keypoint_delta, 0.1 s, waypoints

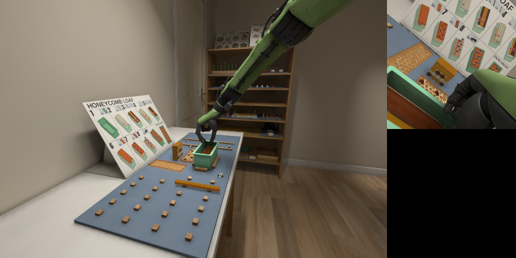R 58 238 747, 7 99 8, -94 4 33, 20, tips 15 29 125, 24 64 125, 7 64 125, -10 40 66. Base. Camera 330, 0 25 97, 100 1 0

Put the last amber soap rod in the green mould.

R499475502505500498496500501t500500500i500500500m500500500r500500500 B500500500
